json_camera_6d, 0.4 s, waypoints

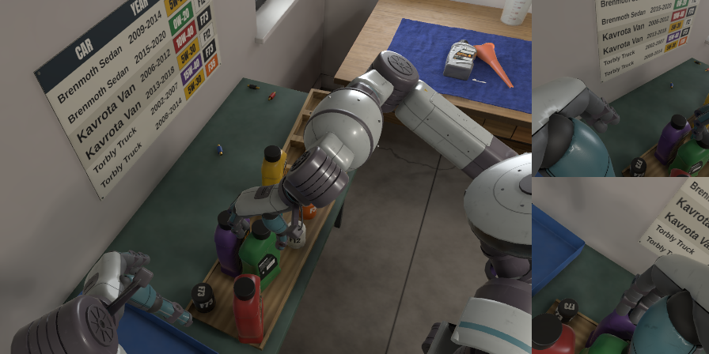R -12 128 960, 5 66 75, -90 -29 33, 71, tips 21 12 153, 30 104 155, 6 104 155. L -177 186 733, 47 34 81, 65 49 -58, 119, tips 21 14 152, 30 -130 154, 6 -130 154. Camera 1132, -4 -66 -75
{"right": {"position": [-0.012, 0.128, 0.960], "rotation": [-0.436, 0.689, -0.579, -0.898, -0.295, 0.326], "gripper": 0.071, "thumb": [0.021, 0.012, 0.153], "index": [0.030, 0.104, 0.155], "middle": [0.006, 0.104, 0.155]}, "left": {"position": [-0.177, 0.186, 0.733], "rotation": [0.597, -0.802, -0.006, 0.651, 0.488, -0.582], "gripper": 0.119, "thumb": [0.021, 0.014, 0.152], "index": [0.030, -0.130, 0.154], "middle": [0.006, -0.130, 0.154]}}

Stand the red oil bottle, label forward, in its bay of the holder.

{"right": {"position": [-0.053, 0.217, 0.947], "rotation": [-0.418, 0.690, -0.591, -0.907, -0.282, 0.313], "gripper": 0.072, "thumb": [0.022, 0.012, 0.153], "index": [0.030, 0.104, 0.155], "middle": [0.006, 0.104, 0.155]}, "left": {"position": [-0.177, 0.186, 0.734], "rotation": [0.597, -0.802, -0.007, 0.651, 0.489, -0.581], "gripper": 0.119, "thumb": [0.021, 0.013, 0.152], "index": [0.030, -0.130, 0.154], "middle": [0.006, -0.130, 0.154]}}
